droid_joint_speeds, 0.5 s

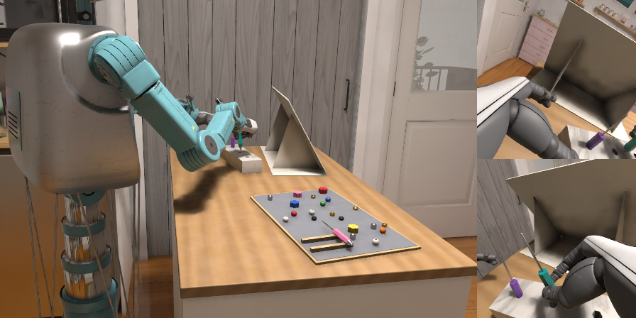R joints 39 10 -41 87 16 -50 78, 593 18 108, 21 72 -66, 96 -28 0, 2, tips 15 34 124, 16 57 126, 6 45 63. L joints 52 15 2 35 78 -67 -6, 635 193 94, -8 -92 -37, -99 4 12, 96, tips 15 12 123, 21 -106 124, 4 -106 125. Torso joints 382. Base. Camera -360 -1256 463, 57 77 -27, 81 -59 2

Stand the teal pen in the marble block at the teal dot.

[0.02, -0.04, 0.00, -0.07, 0.01, 0.05, -0.02, 1.00, 0.000, 0.000, 0.000, 0.000, 0.000, 0.000, 0.000, 0.000, 0.000, 0.00, 0.00, 0.00, -0.01, 0.00, 0.00, -0.01, 0.00, 0.000, 0.000, 0.000, 0.000, 0.000, 0.000, 0.000, 0.000, 0.000, 0.000, 0.000, 0.000, 0.000]
